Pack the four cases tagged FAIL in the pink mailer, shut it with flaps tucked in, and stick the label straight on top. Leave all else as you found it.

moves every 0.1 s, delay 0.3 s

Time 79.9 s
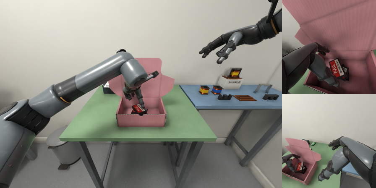C530 R567523358438579504501495600096t517487622i529606623m506606625r487540566e617548267 L492578365521597512554499416096t516513622i529394623m506393625r487460566e415555305 E500530

R476497512t500517501i499485501m500488500 L492455498503514495500t500483502i499511501m500512500e486492493
R470500515t500512500i499489500m500488500 L489449501503516494500t500487500i499512500m500512500
R467502518t500512500i499489500m500488500 L485446504502516494500t500487500i499512500m500512500
R467502520501500500500t500510500i499489500m500488500 L483447504502515493500t500491500i499511500m500512500
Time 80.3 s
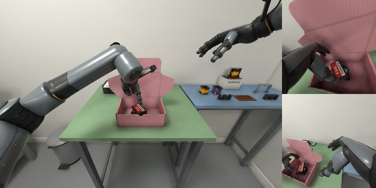C530 R559522362439579504500495600071t517505624i528591625m506594624r487540566e615548272 L490564364528595511540499409074t516496624i528405625m506404625r487460566e411553304 E500530

R468499520i499489500m500488500 L480449503502513493500t500492500i499512500m500512500
R467498520t500504500i500495500m500495500 L475449502501511492500i499510500m500511500
R467497520i500496500m500495500 L471451504501509491500i500505500m500505500
R468497520t500503500m500497500 L470456509501508490500t500501500i500501500m500501500e496496496
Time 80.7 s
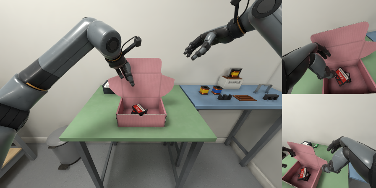C530 R545522370439579504500495600046t517515624i526577625m506579625r487540566e608547282 L483541365539592507520499402047t517484624i527421625m506420625r487460566e406548300 E500530

R468498520t500502500i500497500 L475464523503509488500t500496499i500503499m500502499r500500499
R469500519t500501500i500500499 L483472535504509487500t500499500i500501500m500502500r500500501
R474502515t500501500 L495486539505508490500t500498500i500502500m500502500r500500501
R481503510499501501500i500501500 L505498534505505493500t500501500i500499500
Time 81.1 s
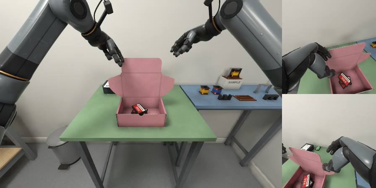C530 R533520378439579504500494600041t517518624i526575625m506576625r487540566e598545292 L473524370552586503508499400042t517483624i526424625m506423624r487460566e404545298 E500530

R491502505 L507503520504502496500
L504502507
R500499499501500500500
hold
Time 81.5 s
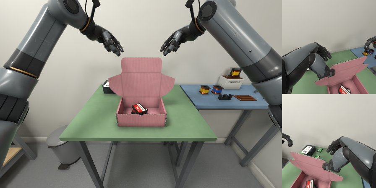C530 R525521382438579504501496600040t517518624i526575625m506575625r487540566e592544296 L472520383561579503499504400040t517482623i526425624m506425624r487460567e410545301 E500530

R499501500t500503500i500497500m500497500e502497499 L501501500500500500500t500497500i500502500m500502500
R495507500t500505500i500495500m500495500 L505506500t500495500i500504500m500505500
R490512499500499500500i500495500m500495500 L510511500
R487515499t500504500i500495500m500495500 L512514500t500496500i500504500m500505500
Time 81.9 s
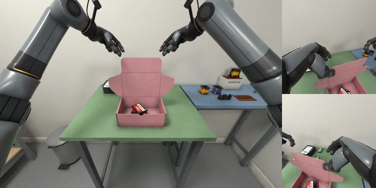C530 R524522382438579505501495600037t517520624i526574625m506574625r487540566e592544296 L473521384561579504500505400038t517481623i526426624m506426624r487460567e410546302 E500530

R487515499t500504500i500495500m500495500 L513514500t500497500i500504500m500505500
R487515498t500504500i500495500m500495500 L513514500500499500500t500497500i500504500m500505500
R488514499t500504500i500495500m500495500 L512513499t500497500i500504500m500505500
R493508499t500504500i500495500m500495500 L507508499t500496500i500504500m500505500
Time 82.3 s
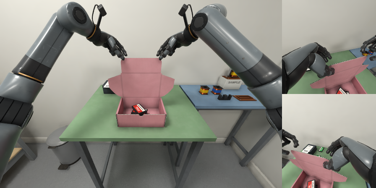C530 R519529382438579504500495600025t517525624i525567625m506567625r487540566e593547296 L478527384561579504500505400027t517476623i526431624m506433624r487460567e410549302 E500530

Rt500504500i500495500m500495500 Lt500496500i500504500m500505500
R500500500t500505500i499495500m500495500 Lt500496500i500504500m500505500
Rt499505500i499495500m500495500 Lt500496500i500504500m500505500
Rt499505500i499494500m500495500 Lt500496500i500504500m500505500
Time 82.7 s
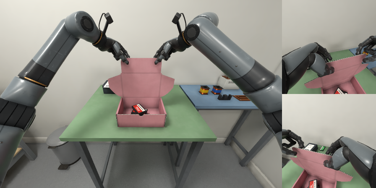C530 R516532381438579504500495600016t517529624i525562625m506562625r487540566e593549296 L481530384561579505501505400019t517472623i525435624m506438625r487460567e409551302 E500530

R500500499501500500500t500505500i499494500m500495500 L500500500501500500500t500496500i500504500m500505500
R500501495507500500500t500505500i499494500m500495500 L500500495507500500500t500496500i500504500m500505500
R501501491513500500500t500505500i500497500m500496500 L500500490513500500500t500496500i500504500m500504500e484516492
R500501487516500500500t500502500i500497499m500499500 L500501488516500500500t500501500i500504500e481520490
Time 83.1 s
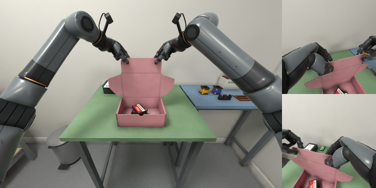C530 R516532382438579504500494600004t517535624i524555625m506556625r487540566e593549296 L481530384561579505501506400009t517468623i525440624m506445625r487460567e409551302 E500530

R500501487516500500500t501507498i499494498m500497498r500500499 L500502488516500500500i500505500
R500502488516500500500t502514495i499490496m500494496r500500497 L500502488516500500500i500505500
R499503489517500499500t502519492i499487495m500492495 L500503488517500500500t500496499i500501499m500502499r500500499
R499505489517500499500m500493496r500500497 L500504489516500500500t501488497i500503498m500505497r500500497
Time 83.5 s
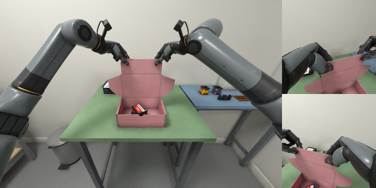C530 R517533377438575523500470596000t517538624i524554626m506553625r487540566e601555291 L481532379561575524501530405004t517467624i524446625m506448625r487460567e402559298 E500530

R500507489516500500500i499486495m500492497r500500497 L500505489516499500500t502482495i500506497m500508496
R500508490516501500500 L500507490516499500500t502485496r500500497
R499510492515501499500r500500497 L500508491516499501500t502485494i499507497r500500497
R499512493515501499500 L500509493516499501500m500508496r500500497
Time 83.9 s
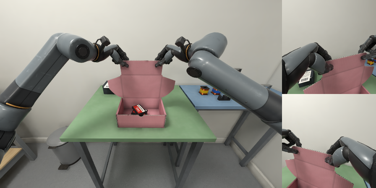C530 R517534373439567542501447585000t517539623i524555626m506552624r487540562e607562285 L481533375561567543502553415000t517463623i524447624m506450624r487460564e394566292 E500530

R499514494516501500500i499485494r500501497 L500511494515499500500r500500497
R499516495516501500500e500533491 L500512495515498500500t501486495r500500497
R499518497515502499500 L500514497516498501500
R499520499515502499500t501516494r500501498 L500516499516498501500m500509495r500499497
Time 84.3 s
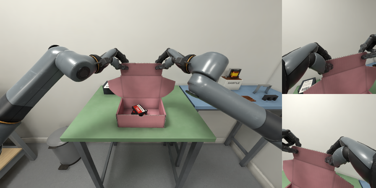C530 R516536369440555558502428570000t517540623i524554626m506552625r487541558e609573281 L481535371560555558502571430000t517462622i524447624m506449624r487460561e389572286 E500530

R499520501515501499500 L500517500515498501500
R498521501515501499500 L500517500515498501500
R498520500515502499500 L501516499516498501500i500504499r500499499e511542490
R498521502516501499500i499488495m500490494r500501500 L500517501516499501500e518548489
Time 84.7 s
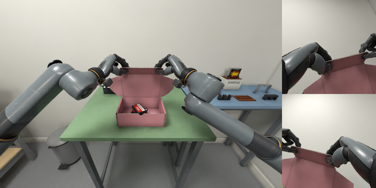C530 R516539367441542569502415553000t517539623i524553625m506553625r487542557e607588277 L481538369558542570503585447000t517463623i524448623m506449624r487459558e387581280 E500530

R499523504516500499500 L500518503515499500500e521548488
R498525506515500499500 L500521505515499501500e526547486
R498525507513500499500 L500520506515500501500e526541486
R498519506508500500500 L499514505509500500500t503483494i500501499m500512494r500499500e517524491
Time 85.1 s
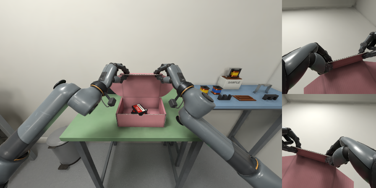C530 R517544366443524579502405530000t516539623i524552625m506554625r486543556e595608271 L481544368556525579502595469000t516464623i524450623m506448625r487458557e393598275 E500530

Lm500511495e507510497
hold
L500503505
Rt503514495i499492497m500490496 Lt503487496m500509496
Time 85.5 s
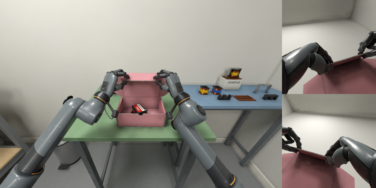C530 R517548367444512582501401515000t515538623i524552625m506556625r486543556e581621266 L481548369556513582501599484000t515465623i524450622m506447625r486457557e400610271 E500530

R499507505t501505499i500497499m500497499 L499503504t501495499i500501500m500503499
Rt500499500i500501500m500501500 Lt500501500i500499500m500499500
R499506504t500499500i500501500m500501500 L499502503t500501500i500498500m500499500
R499504502t500498500i500501500m500501500 L499501501t500501500i500498500m500498500
Rt500497500i500501499m500501499 Lt500502499i500497500
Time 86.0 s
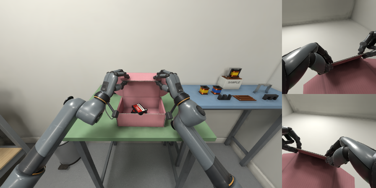C530 R517549367444512582501401516001t515538624i524554626m506558626r486543556e581621266 L481548369556513582501599483002t515466624i524450623m506446625r486457557e400610271 E500530

R500502501t500494500i501506499m500504499r500499502 L499500499t501505500i501493501m500493500r500501501e503503498
Rt501490500i501514499m500510499r500499505 Lt501510500i501486502m500485499r500501505
R501501501t501486500i502520498m500516499r500499505 L499500500t501514500i502482502m500482499r500503507
Rt501487500i502519497m500517498r500499505 L499500500t501510500i501485501r500502507
